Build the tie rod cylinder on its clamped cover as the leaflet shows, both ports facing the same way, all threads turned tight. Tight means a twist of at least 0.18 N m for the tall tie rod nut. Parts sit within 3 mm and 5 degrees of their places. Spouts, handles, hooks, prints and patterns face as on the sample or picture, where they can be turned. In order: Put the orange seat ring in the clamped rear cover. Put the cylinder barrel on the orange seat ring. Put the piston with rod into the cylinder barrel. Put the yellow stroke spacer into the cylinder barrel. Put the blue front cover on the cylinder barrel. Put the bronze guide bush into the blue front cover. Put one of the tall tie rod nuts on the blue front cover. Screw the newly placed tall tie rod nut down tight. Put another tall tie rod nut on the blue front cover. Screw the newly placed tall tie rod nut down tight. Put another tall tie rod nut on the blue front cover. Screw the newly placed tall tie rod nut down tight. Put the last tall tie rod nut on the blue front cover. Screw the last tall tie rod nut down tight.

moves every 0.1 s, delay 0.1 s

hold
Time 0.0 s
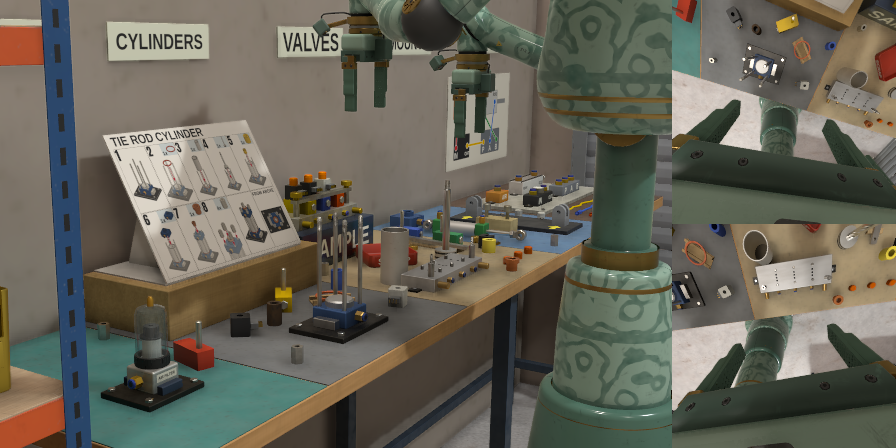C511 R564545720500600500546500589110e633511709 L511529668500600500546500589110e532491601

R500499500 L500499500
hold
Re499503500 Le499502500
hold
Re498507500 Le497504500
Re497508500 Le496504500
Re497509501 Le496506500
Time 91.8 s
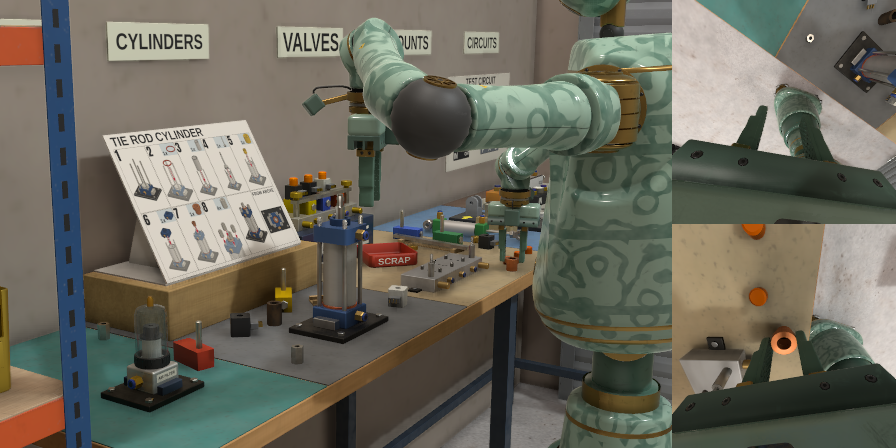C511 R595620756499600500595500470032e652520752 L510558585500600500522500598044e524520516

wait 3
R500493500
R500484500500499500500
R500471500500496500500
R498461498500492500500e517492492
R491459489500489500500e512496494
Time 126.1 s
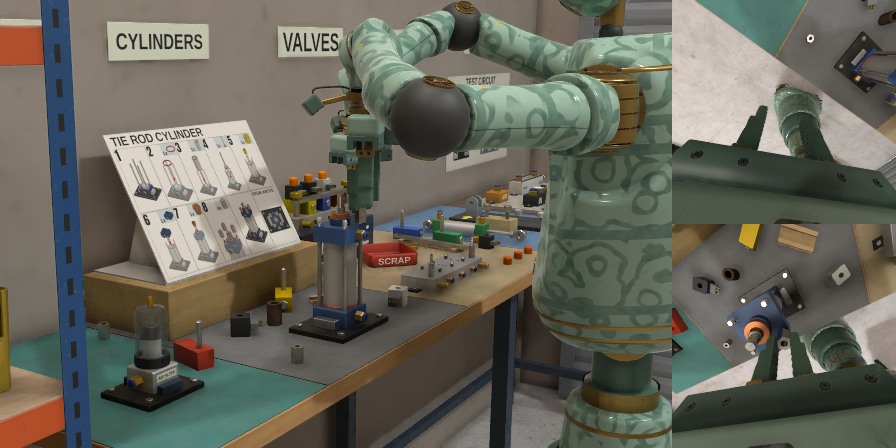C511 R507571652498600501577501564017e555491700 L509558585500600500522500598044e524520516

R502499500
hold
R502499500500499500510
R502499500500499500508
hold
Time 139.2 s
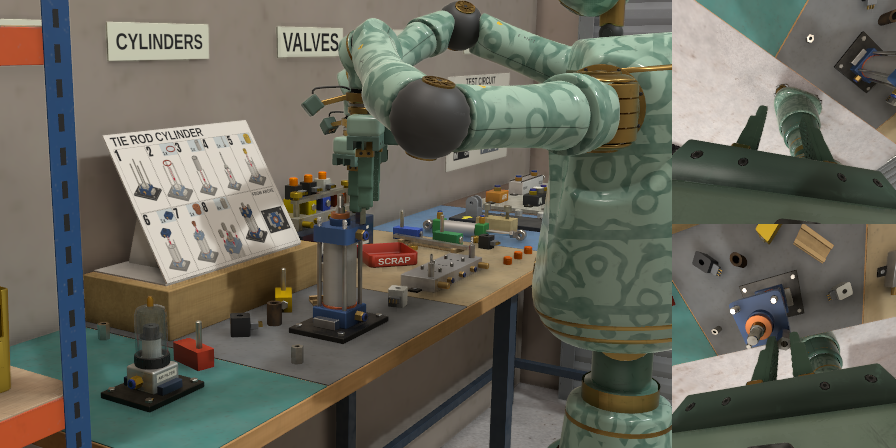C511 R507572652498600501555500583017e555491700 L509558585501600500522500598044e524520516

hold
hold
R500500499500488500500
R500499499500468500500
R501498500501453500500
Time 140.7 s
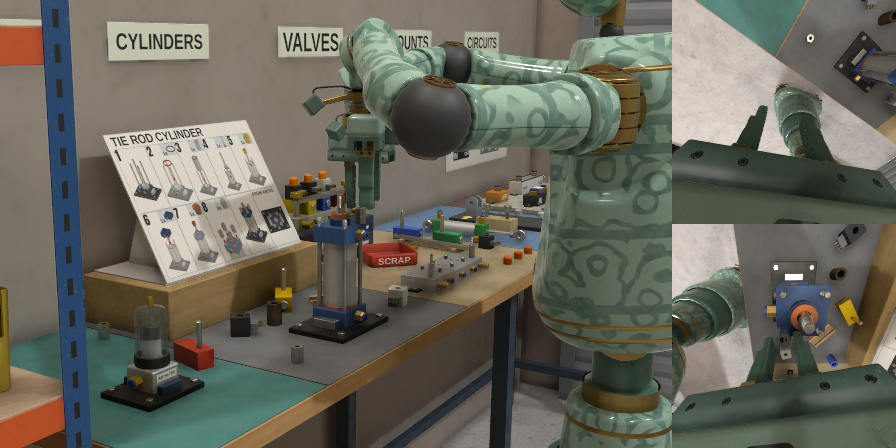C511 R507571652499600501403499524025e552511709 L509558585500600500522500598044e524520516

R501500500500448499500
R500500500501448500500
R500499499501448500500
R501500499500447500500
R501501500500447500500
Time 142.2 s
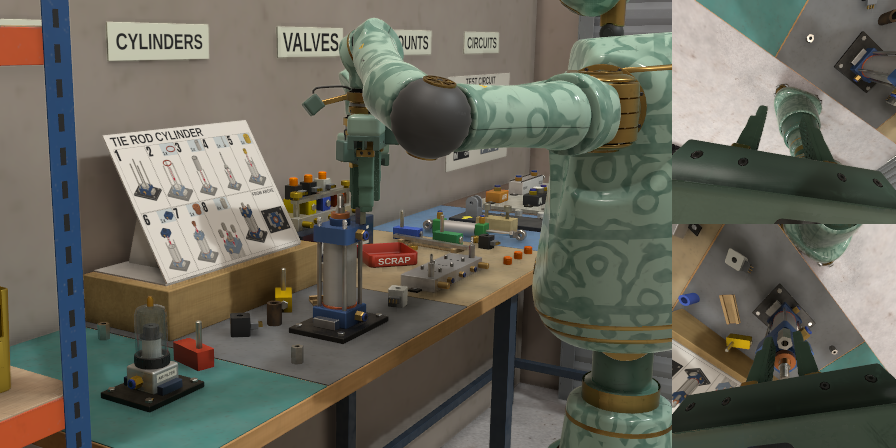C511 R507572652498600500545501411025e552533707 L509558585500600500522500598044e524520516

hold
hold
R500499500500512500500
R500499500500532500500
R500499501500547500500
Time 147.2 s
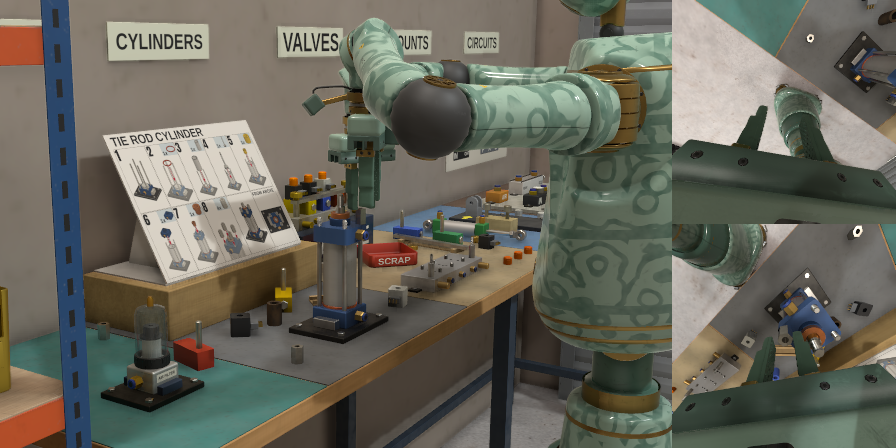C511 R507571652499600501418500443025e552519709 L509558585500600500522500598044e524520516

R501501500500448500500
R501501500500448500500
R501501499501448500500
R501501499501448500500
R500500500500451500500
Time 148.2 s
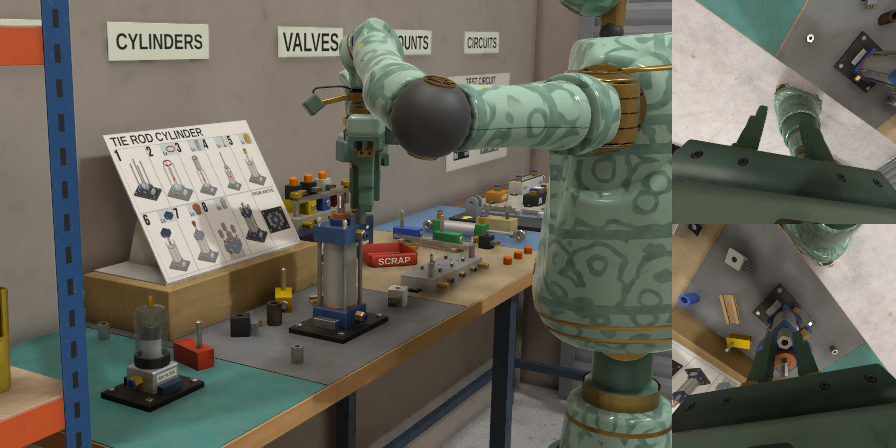C511 R507572652498600501545501411025e552533707 L509558585500600500522500598044e524520516

hold
hold
R501499501500504500500
R501499501500523500500
R500500501500544500500
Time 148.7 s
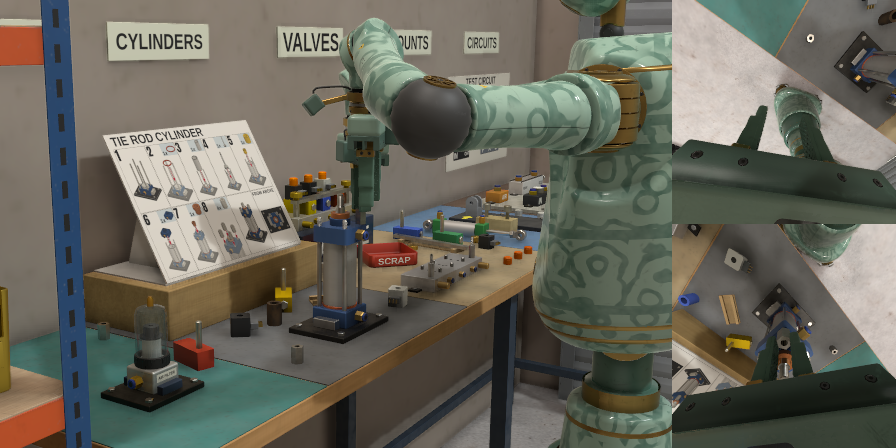C511 R507572652498600500543501410017e552533707 L509558585500600500522500598044e524520516

R500499501500554500500
R500499501500557500500e500483503
R500499501500557500500
R500499502500557500500
R500499502500557500500
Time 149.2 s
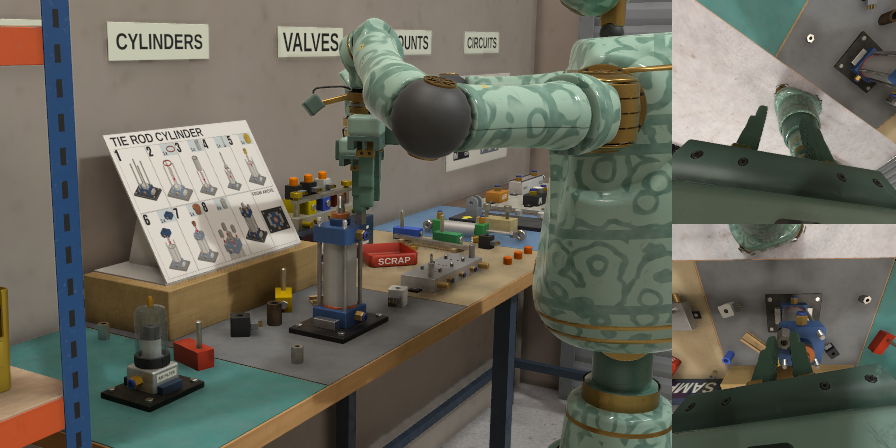C511 R507572652499600500457500410017e552524709 L509558585500600500522500598044e524520516

R501499502500557501500
R501499502500557501500
R501499502500553500500
R501499503501535500500
hold
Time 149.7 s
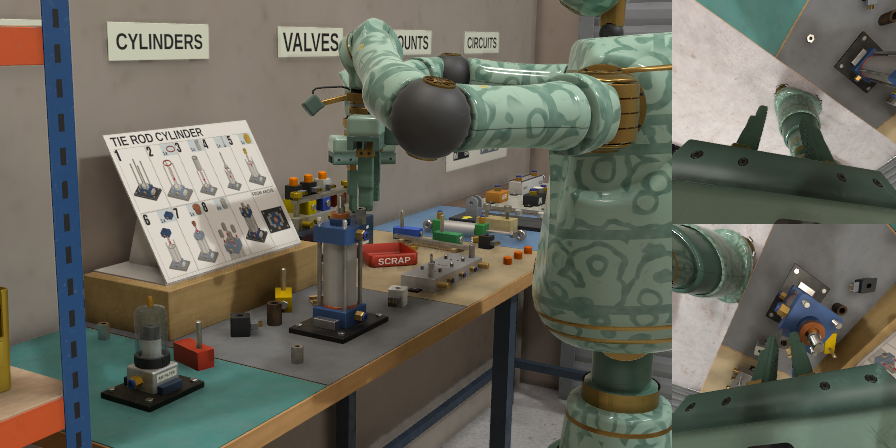C511 R507572651499600500401499487017e552515709 L509558585500600500522500598044e524520516

R501499503501503500500
hold
R501499503501504500500
R501499503500523500500
R501499503500544500500
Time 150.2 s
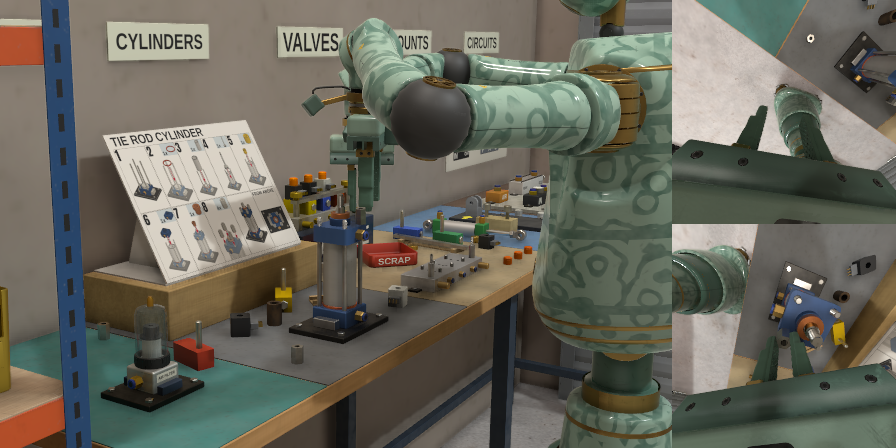C511 R507572651499600500400499501017e552513709 L509558585500600500522500598044e524520516

R502499503500555500500
R502499503501553500500
R502499503501534500500
R502499503501514500500
hold
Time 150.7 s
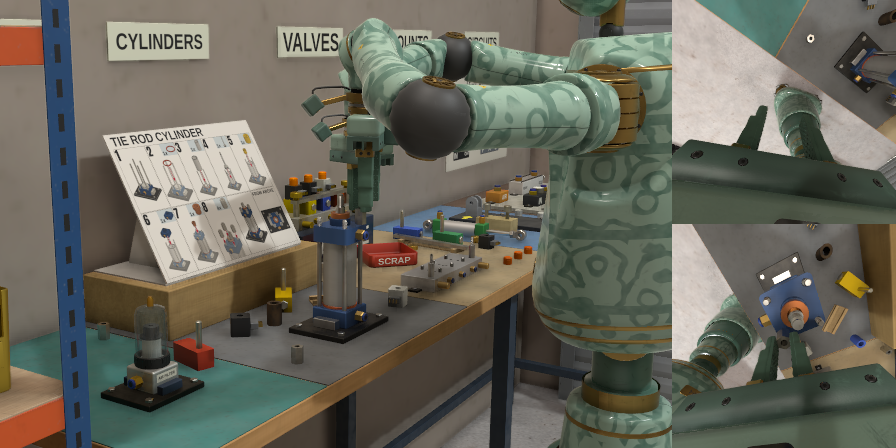C511 R507572651498600500429499571017e553506707 L509558585500600500522500598044e524520516

hold
R502499502500519500500
R502499502500536500500
R502499502500544500500
R502499502500543499500
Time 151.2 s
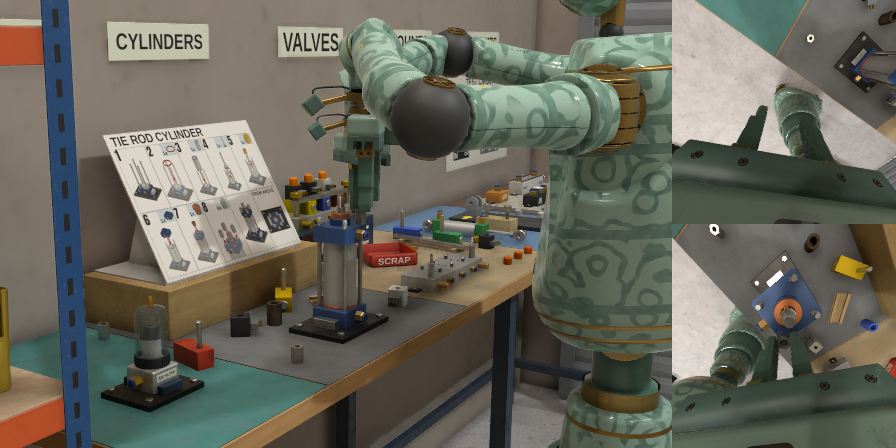C511 R507572651498600500451499587017e553503706 L509558585500600500522500598044e524520516

R502499502500528499500
R502499502501512500500
hold
hold
R502499502500502499510
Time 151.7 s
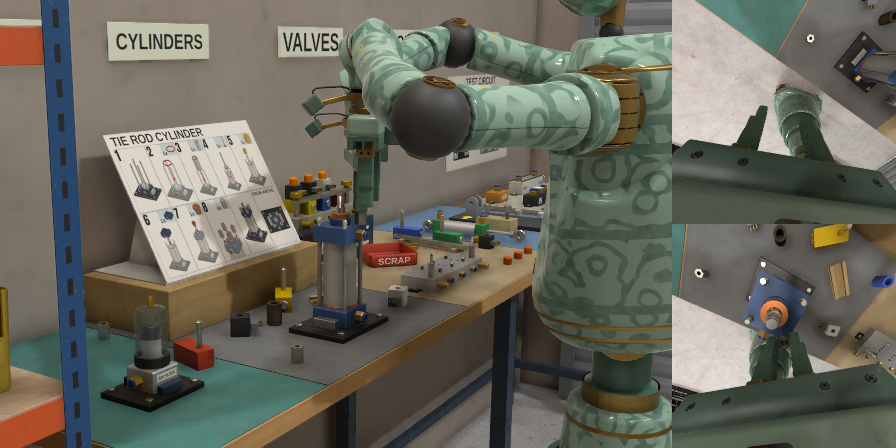C511 R507572652498600501487499599017e554499705 L509558585500600500522500598044e524520516

R502499502500502499508
hold
hold
hold
hold
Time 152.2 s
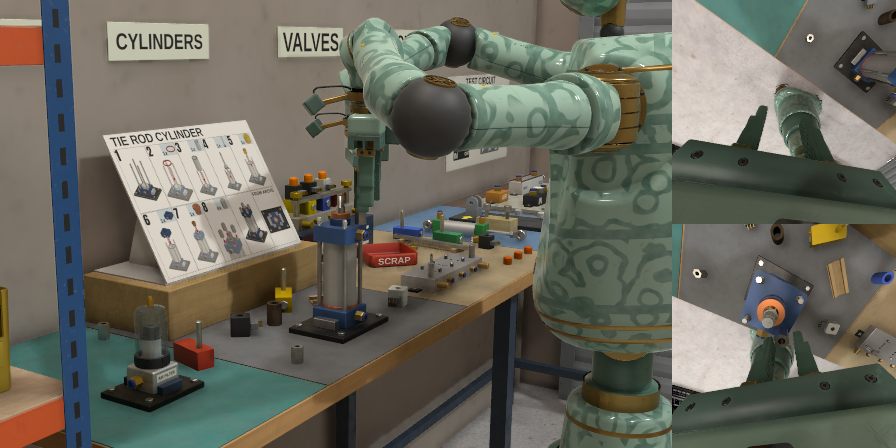C511 R507572652499600500489499599025e554499705 L510558585500600500522500598044e524520516

hold
hold
R501492500
R500484500
R500474500
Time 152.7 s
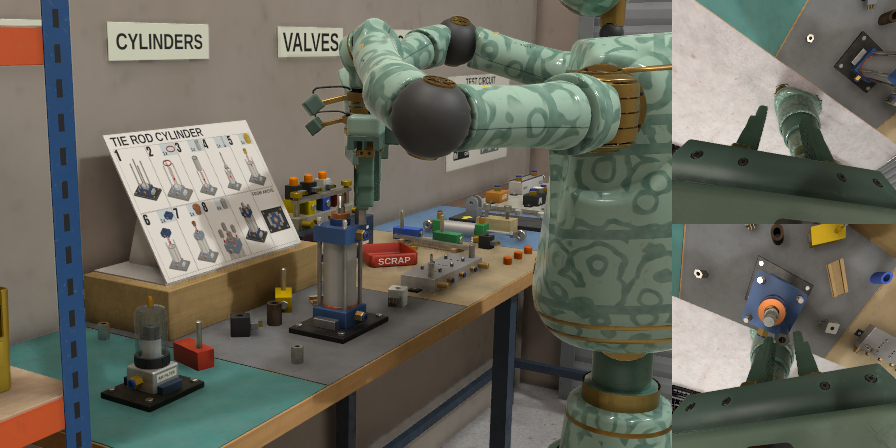C511 R507570652499600501489499599025e554498705 L509558585500600500522500598044e524520516

R500470501
R500479508500501501500
R499492517500503501503
R496506530500504502500
R494515540500506503500
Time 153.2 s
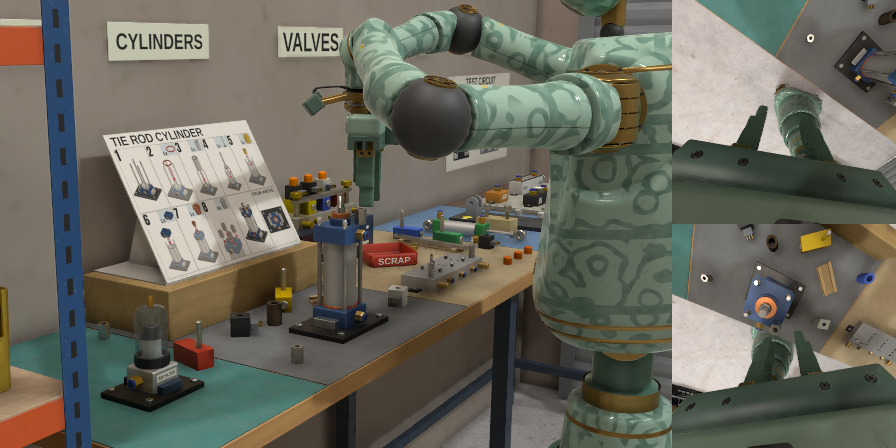C511 R507561657498600501492499600028e557493707 L509558585500600500522500598044e524520516

R494521547500507503500
R494522550500507503503
R494522551500507504500
R494522551500507504500
R494522551500507504500
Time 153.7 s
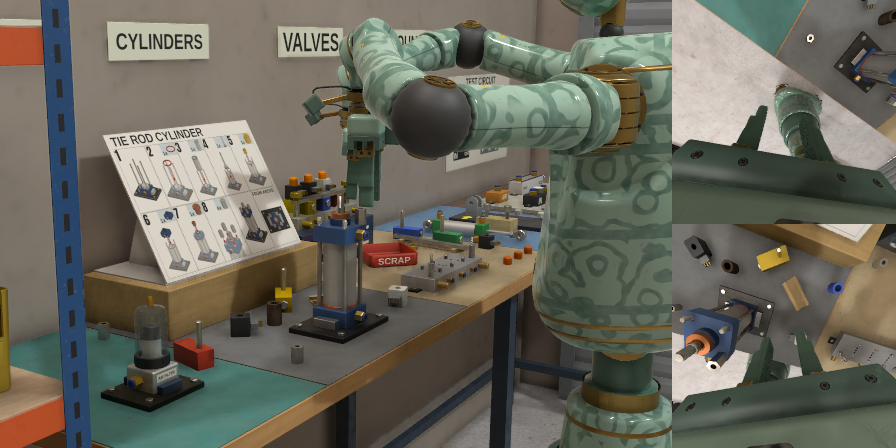C511 R503572682491600501504500600031e563500723 L509558585500600500522500598044e524520516

R493521551501507504504
R493522550501507503500
R494522550501507503500e514514517
R494521551501507504500
R493521551501507504504
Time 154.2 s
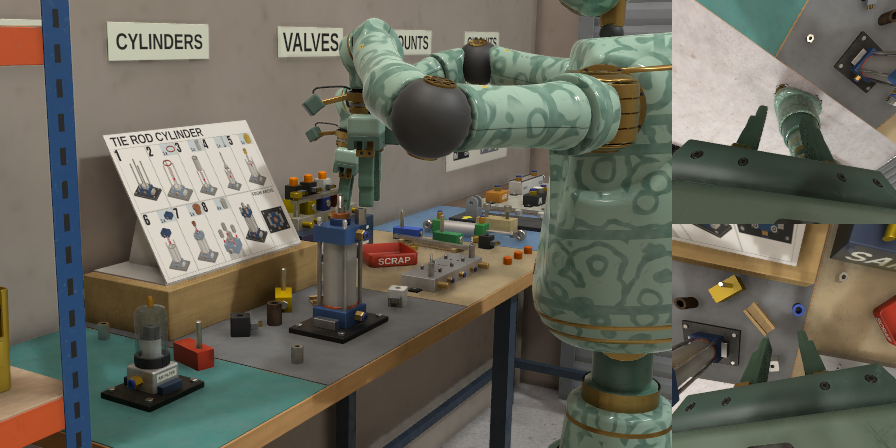C511 R499583709486599503517500599035e570509734 L509558585500600500522500598044e524520516

R493521551501507504500
R493522551501507504500
R492526547501508504500
R491532542501508504504
R490537533502507504500
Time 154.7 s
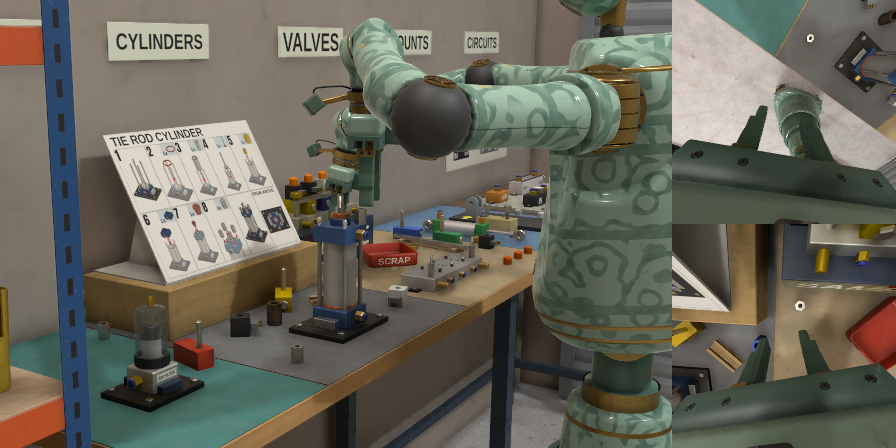C511 R495596735480598506530500595043e574519739 L510558585500600500522500598044e524520516

R489539522502507504500
R490532511501505504500
R493521504501503503500e493512492
R497509500e495503495
R499502499
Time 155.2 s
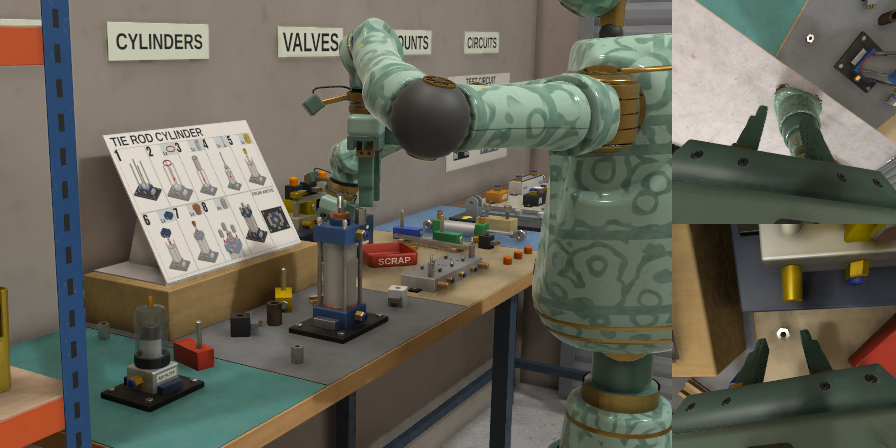C511 R490612744476597510538500592043e571531736 L509558585500600500522500598044e524520516

hold
hold
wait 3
R500499499
hold
hold
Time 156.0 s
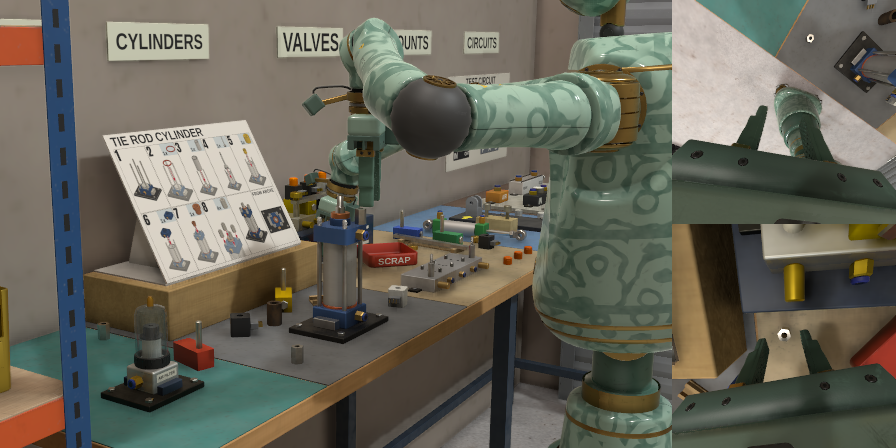C511 R490612743476596510538500592043e570531735 L509558585500600500522500598044e524520516

hold
R499503500500497500495
R498507501500493500489
R498511501500491500500
R498513501500491500500
R498512500500493500500
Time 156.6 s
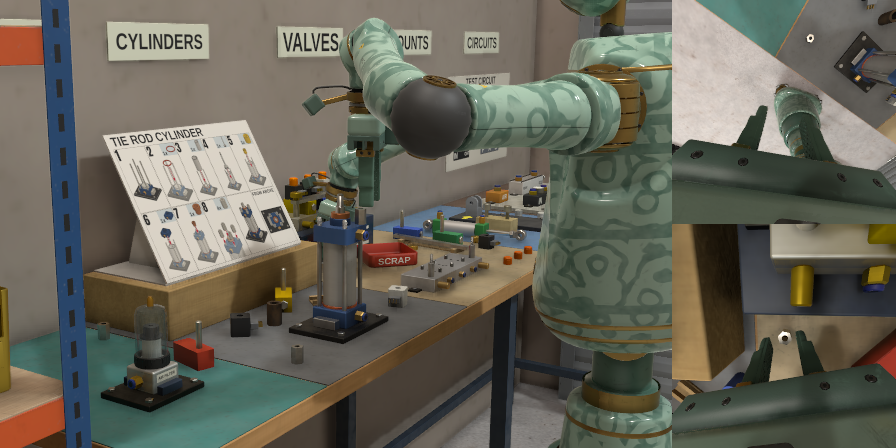C511 R489615744475597508530500595032e570534734 L509558585500600500522500598044e524520516

R499510500
hold
hold
hold
hold
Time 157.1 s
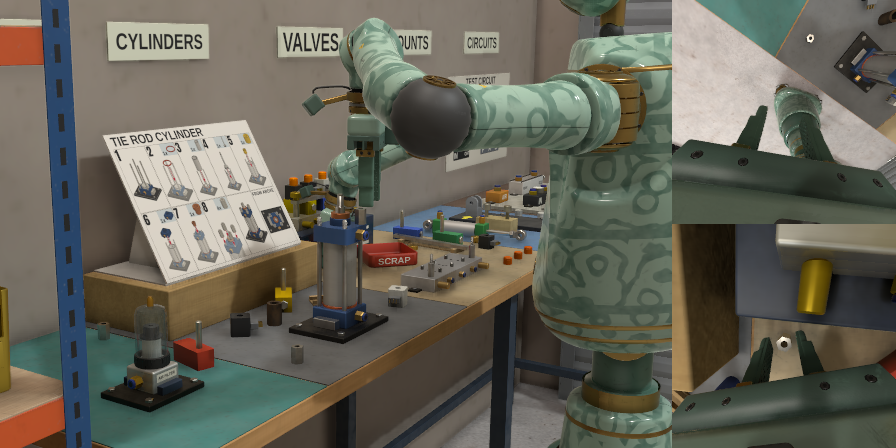C511 R489619744475597506525500597032e569538732 L509558585500600500522500598044e524520516

R500500500500500500468
hold
hold
R501499499
hold
hold
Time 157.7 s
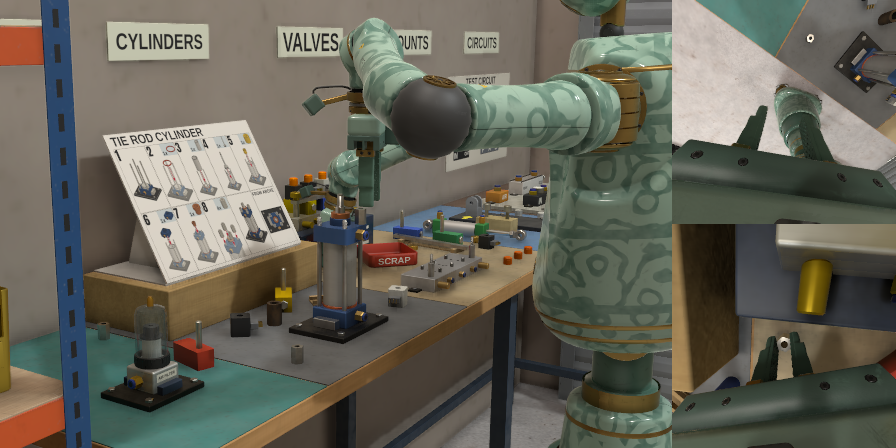C511 R489619744475597506525500597017e569538732 L509558585500600500522500598044e524520516

hold
R500492500
R501484500500497500500
R504474498500487500500
R508467496500476500500
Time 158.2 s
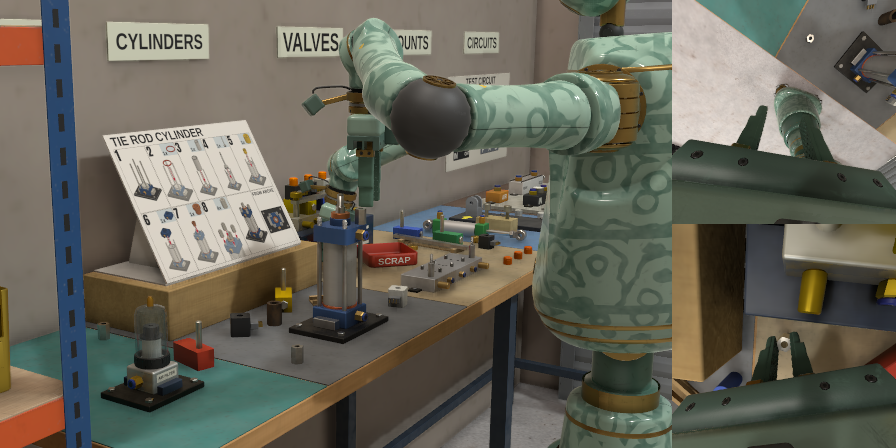C511 R489615744475597506521500598017e569536733 L509558585500600500522500598044e524520516

R511459493499466500500
R513455489499459500500e519480518
R513457480499455500500e514482513
R512462471500454500500e507487507
R511468463500454499500e501490501
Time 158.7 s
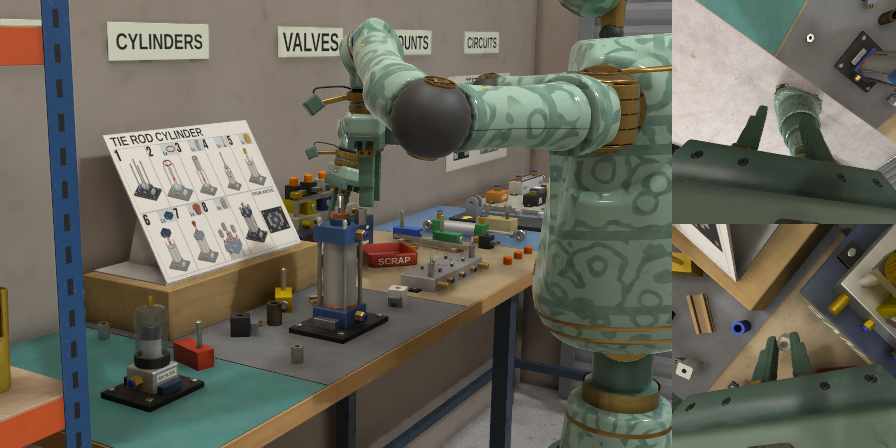C511 R495594737476596488455500589017e578526742 L510558585500600500522500598044e524520516

R510472458500455499500e496492497
R510476452499454500500e491494494
R510478450499454500500
R509479449499454500500
R508480448500454499500
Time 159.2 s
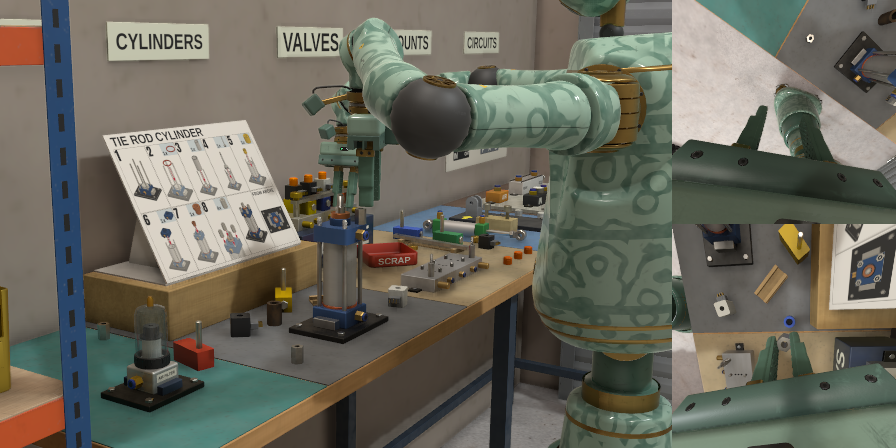C511 R500581714492597475404500529017e576522741 L509558585500600500522500598044e524520516

R507480448500454499500
R505480450500455500500
R503479452499456500500
R500479453499456500500e472489465
R497478454500456500500
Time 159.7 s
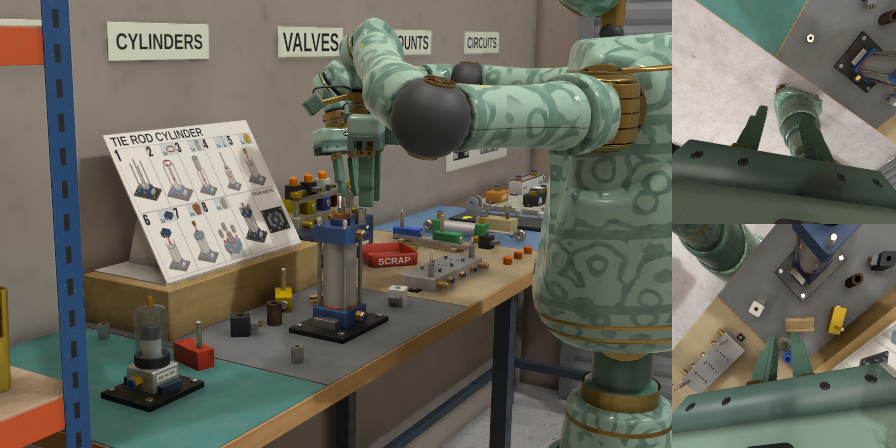C511 R503571688514597478414500449017e564520729 L509558585500600500522500598044e524520516

R494477455500456500500
R491477456500456500500
R487477457500456501500
R485477458500456501500
R484478460500456501500
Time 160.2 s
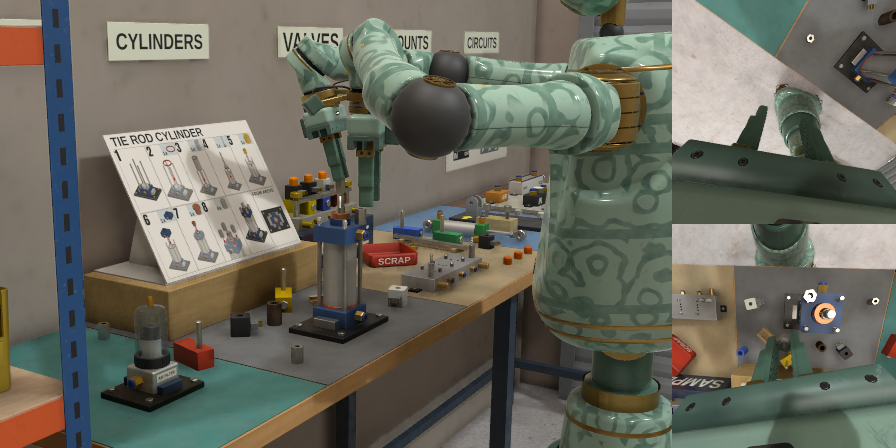C511 R498559665525597495478500402017e550514703 L509558585500600500522500598044e524520516

R485486465500456501500
R486497471500457501500
R490511481500458501500
R494522488500461501500
R495524496500469501500
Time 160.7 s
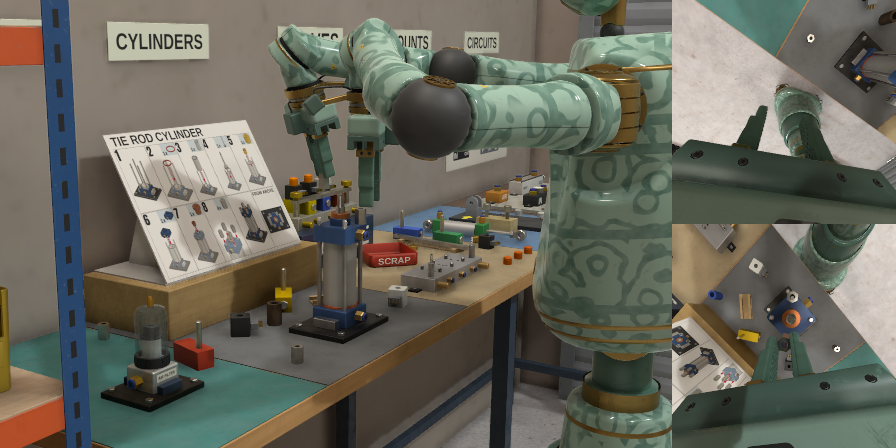C511 R492557650522597514554500416017e547513667 L509558585500600500522500598044e524520516

R497519499500480500500
R499510500500490500500
hold
hold
R501500501
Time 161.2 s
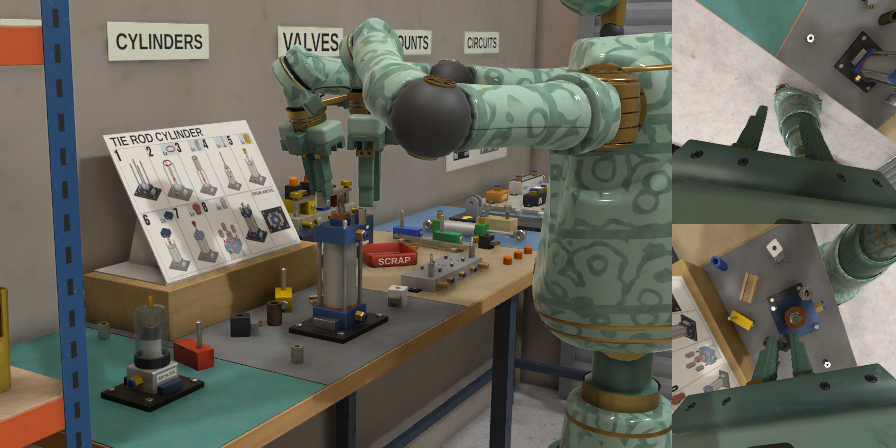C511 R490564649517597519574501432017e547518668 L509558585500600500522500598044e524520516

hold
hold
R499501498
R498503497
R499504498e501498495
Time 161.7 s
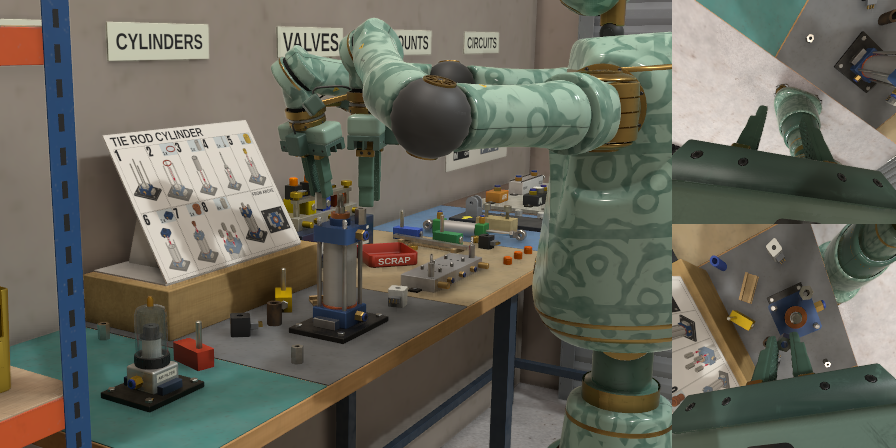C511 R490565649517597519573500432017e547518667 L509558585500600500522500598044e524520516

R500505499e500499502
R500506501
R500507500
R501508500
R501507500
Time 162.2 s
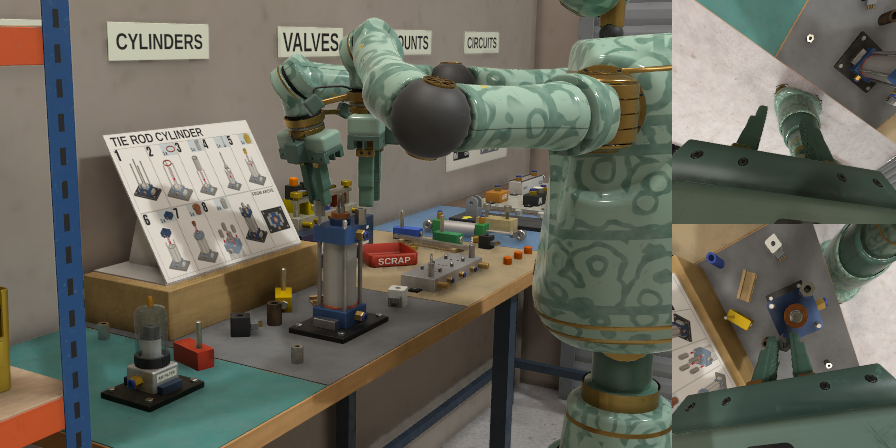C511 R490568648517597519573500432017e547519665 L509558585500600500522500598044e524520516

R500506500
R500506500
hold
hold
hold
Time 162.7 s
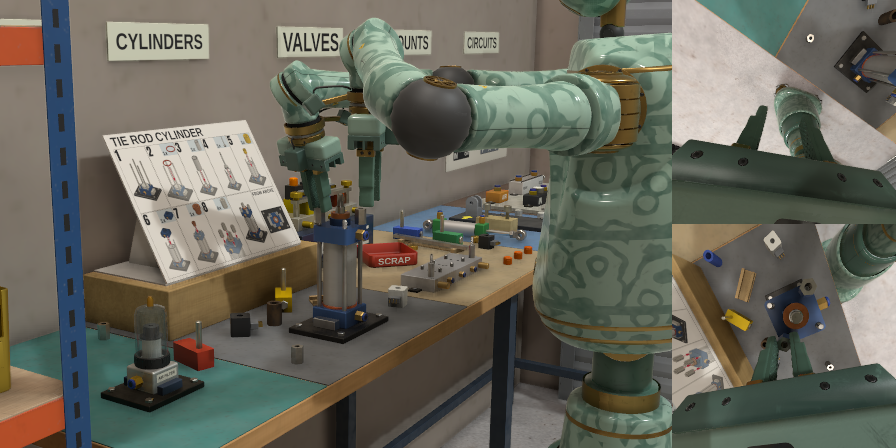C511 R490571648517597519573501432017e547521665 L509558585500600500522500598044e524520516

R501501500500500500510
R501501500500500500507
hold
hold
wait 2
R500500500499500501500
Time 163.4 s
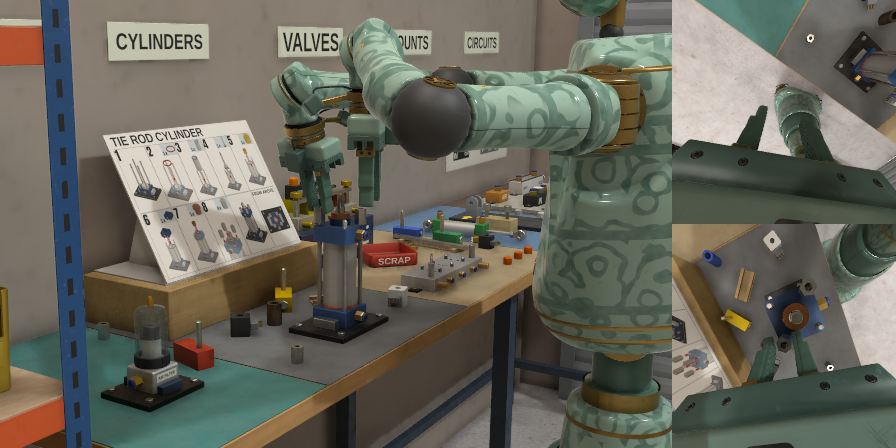C511 R490571648517597519573501432024e547521666 L509558585500600500522500598044e524520516

R500500500498500502500
R500499500496500504500
R500499499493500507500
R499499499490500509500
R499499500490500509500
